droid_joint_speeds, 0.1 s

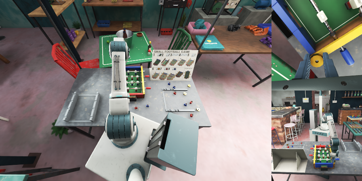R joints 64 66 5 57 -5 57 126, 385 -592 102, 1 1 -100, 9 100 1, 25. Torso joints 594. Base. Head -67 56. Camera -49 85 813, 22 -52 -83, -92 -39 0

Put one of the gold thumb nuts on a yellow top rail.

[-0.21, -0.04, -0.47, 0.10, 0.53, -0.07, 1.78, 0.85, 0.000, 0.000, 0.000, 0.00, 0.00, 0.00]
